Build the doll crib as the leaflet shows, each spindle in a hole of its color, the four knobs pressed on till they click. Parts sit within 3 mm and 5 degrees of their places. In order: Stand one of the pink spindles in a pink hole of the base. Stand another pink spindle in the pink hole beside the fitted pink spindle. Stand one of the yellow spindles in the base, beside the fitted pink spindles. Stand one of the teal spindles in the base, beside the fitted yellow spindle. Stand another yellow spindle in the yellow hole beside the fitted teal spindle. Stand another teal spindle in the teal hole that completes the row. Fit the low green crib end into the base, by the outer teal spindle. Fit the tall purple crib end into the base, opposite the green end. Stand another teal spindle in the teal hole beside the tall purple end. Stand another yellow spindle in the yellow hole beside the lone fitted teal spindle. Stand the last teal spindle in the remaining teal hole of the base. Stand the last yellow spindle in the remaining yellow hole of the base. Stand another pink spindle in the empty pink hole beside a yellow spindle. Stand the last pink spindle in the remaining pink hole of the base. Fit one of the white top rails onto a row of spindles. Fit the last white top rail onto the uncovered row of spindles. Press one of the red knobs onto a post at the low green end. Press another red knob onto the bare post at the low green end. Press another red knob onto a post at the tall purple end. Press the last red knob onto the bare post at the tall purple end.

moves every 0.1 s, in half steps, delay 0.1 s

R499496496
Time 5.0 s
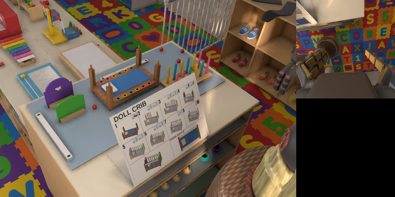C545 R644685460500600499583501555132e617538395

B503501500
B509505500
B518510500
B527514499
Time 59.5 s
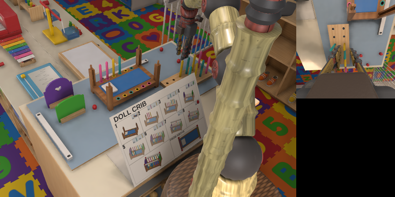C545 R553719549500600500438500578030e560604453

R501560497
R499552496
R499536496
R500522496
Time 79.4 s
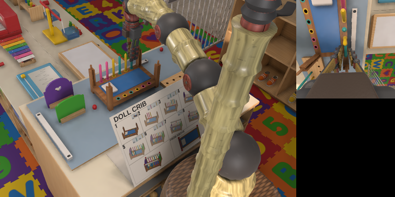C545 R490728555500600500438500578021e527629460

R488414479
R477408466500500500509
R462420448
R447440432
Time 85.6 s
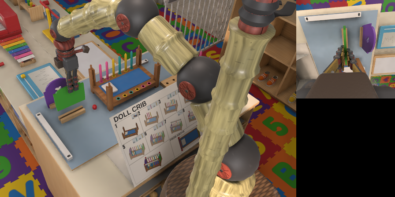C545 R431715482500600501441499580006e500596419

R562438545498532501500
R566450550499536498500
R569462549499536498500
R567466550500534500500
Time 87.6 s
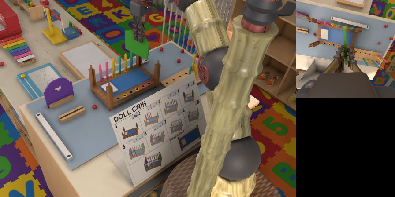C545 R502687537499600500564500577006e536589440

R551498534499528498500
R540504528500522500500
R525516516502514499500
R512524504502506499500
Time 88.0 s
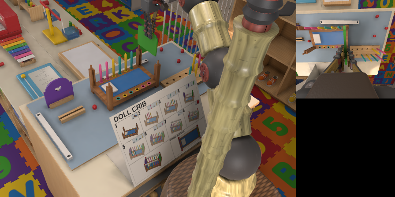C545 R512688545500600500577501563006e541594445

R504528499
R499526498
R499522496
R499516496
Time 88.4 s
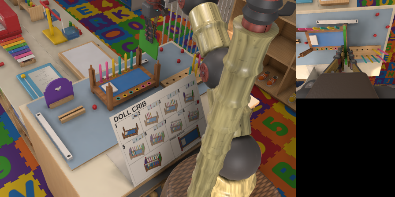C545 R513695545500600500578500562006e541596447

R500506496
hold
hold
hold
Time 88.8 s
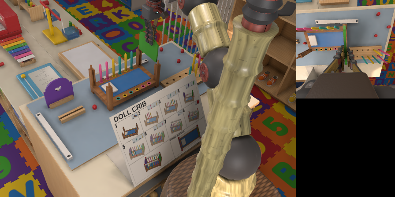C545 R513697545500600500578500562006e541597447

hold
hold
R499496496
R496496495
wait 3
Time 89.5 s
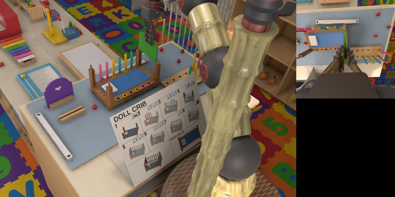C545 R512697545500600500578500562006e541597447

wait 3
R500498489503498501500
R503502484503496501500
R504500488
R502500493
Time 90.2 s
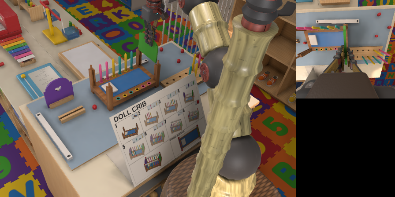C545 R513697544500600501577500564006e541595446

R499502498
R499502498
R503500501
R507500502
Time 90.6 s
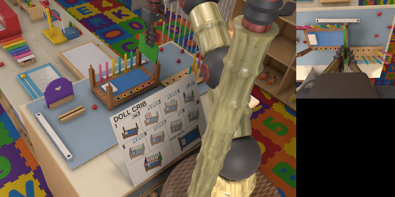C545 R513698543500600501577500564006e541595446

R510500505
R510500505502498499500
R505500502502500499500
R502498499502504499500
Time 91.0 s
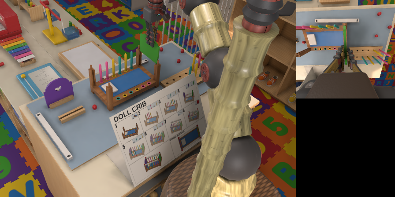C545 R514699544499600500577501564006e542597447

R499496498502506499500
R498496494502506499500
R496498495501502497500
R493500494501498497500
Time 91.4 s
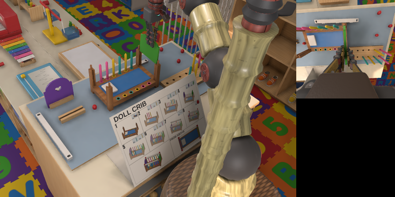C545 R514699545499600500579501562006e542597447

R493500494
R496498495500500500500
hold
hold
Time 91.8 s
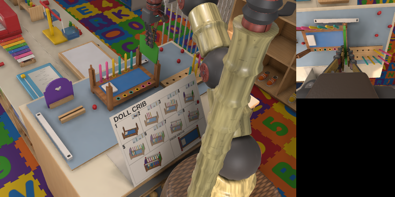C545 R513700544501600501578499562006e541597447

R500504496
R500516496
R500532496
R499546498
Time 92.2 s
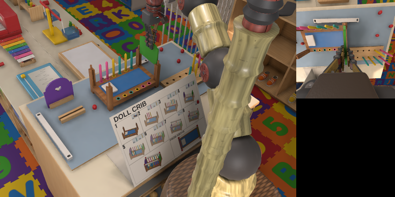C545 R513703544500600501578499562006e541598447

R501554497
R500556496
R500552496
R500546496
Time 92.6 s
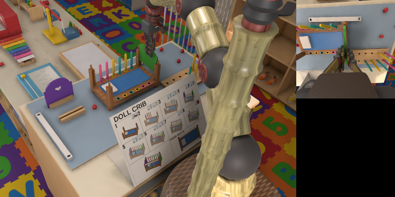C545 R513715545500600501578499562006e540602450

R500534496
R500524496
R502516495
R502510495
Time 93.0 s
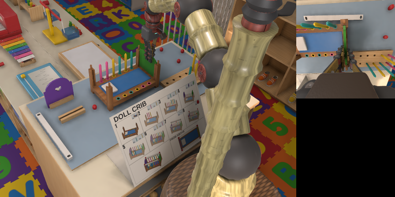C545 R513723545500600501578500562006e540606452

R502504495
hold
hold
R499496498500500500500
hold
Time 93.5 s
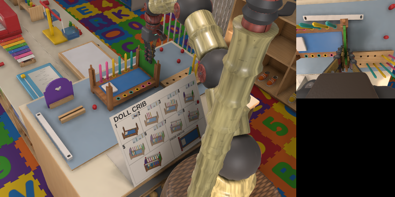C545 R513723545500600501578500562006e540607452

hold
hold
R500496496502500499524
hold
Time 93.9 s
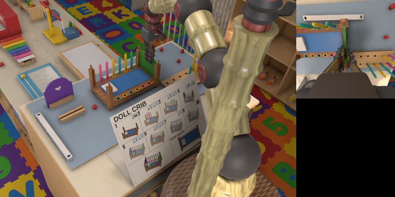C545 R513723545500600500578500562006e539607453

hold
hold
hold
hold
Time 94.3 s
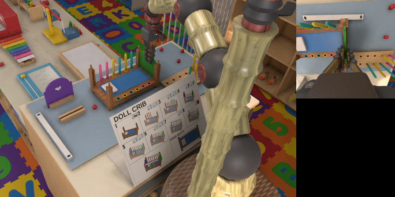C545 R513724545500600501578499562010e539607452

R499496498
hold
hold
hold
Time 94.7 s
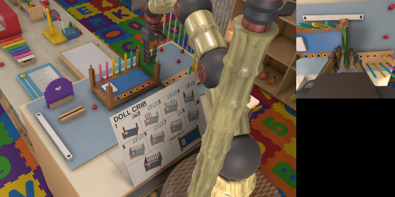C545 R513724545500600501578499562030e539607452

R500492496
R500484496498500501500
R500470496
R500446496
R493426492500504500500
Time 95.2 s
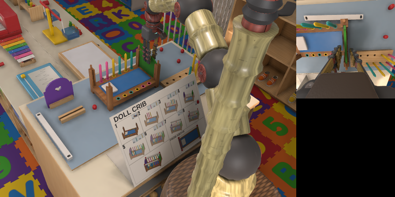C545 R513721544500600500578500562030e540606452

R480420486500510500500
R462430478500516500500
R438446472500524500500
R421464465499532498500
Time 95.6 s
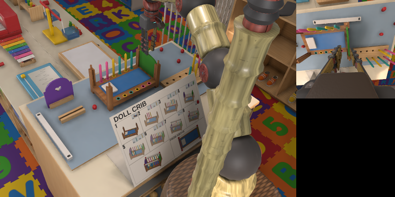C545 R509706542500600501582500557030e539598447

R418478462499534498500
R418486462500534500500
R420492461499534503500
R419496460499536503500
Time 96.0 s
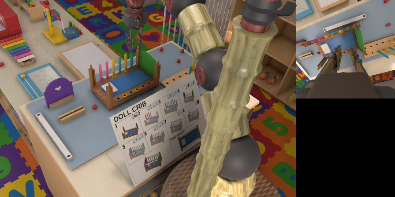C545 R492701535501600501594499535030e531596442

R417498460501536502500
R418500462501534502500
R420500461500534500500
R420502461498536501500
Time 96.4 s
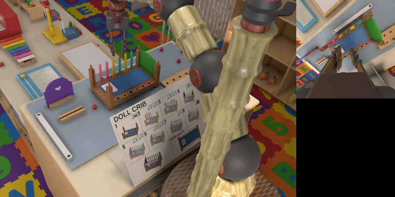C545 R474701527500600501600500509030e522596439

R418504462499536503500
R420506463501534502500
R420504463501534502500
R422508461499534503500
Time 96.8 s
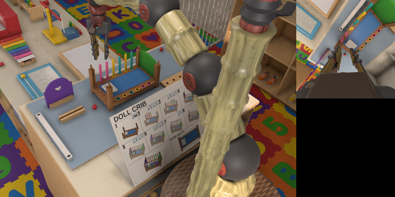C545 R455702519501600501598499482030e513599436

R422506463499536503500
R422508463501536502500
R420508463501534502500
R420510461500534500500
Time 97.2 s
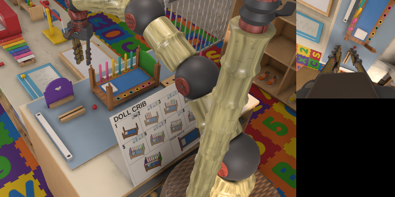C545 R437704511500600500590500457030e503605433

R420510463500536500500
R423512465501534502500
R429516464499532503500
R437516468499528503500
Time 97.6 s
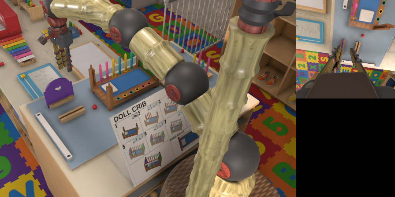C545 R419708503501600501576499435030e493614431

R452522475501522502500
R468524482501516502500
R488520492
R499512496
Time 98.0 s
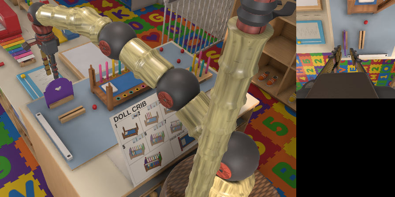C545 R407713498501600500563500422030e486623429

R506504498
hold
hold
hold
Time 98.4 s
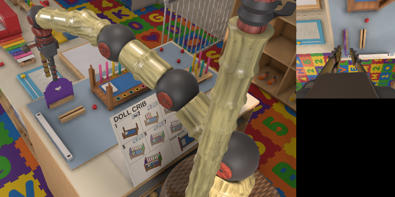C545 R407715497501600500563500422030e486624429

R501504497
R501514497
R503526497
R504534499
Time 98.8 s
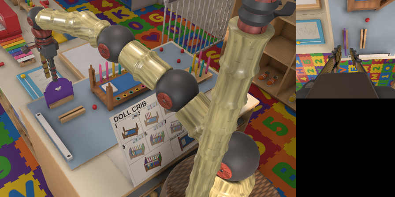C545 R407717497501600500563500422030e485625430

R504536499
R504532499
R504522499
R506512498
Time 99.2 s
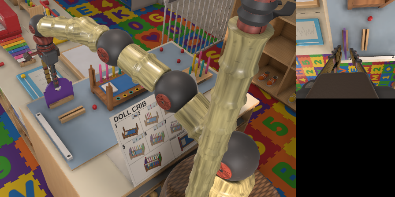C545 R407725497501600500563500422030e484629430

R506502498
hold
hold
R503496497500500500470
hold
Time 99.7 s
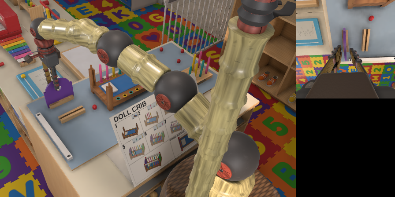C545 R407727497500600500563500422030e484630430

hold
R504496499
hold
hold
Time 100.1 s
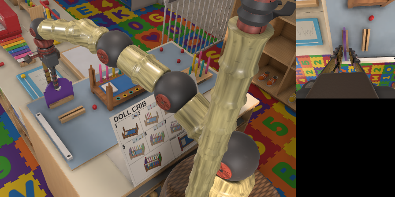C545 R407728497501600500563500422018e484630430

hold
hold
hold
hold
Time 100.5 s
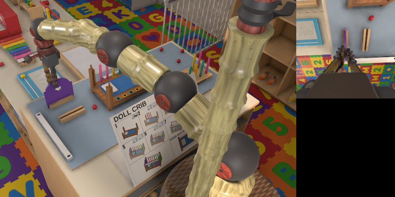C545 R407728497501600500563500422006e484630430

R506490498
R506480498
R504464499
R503450497
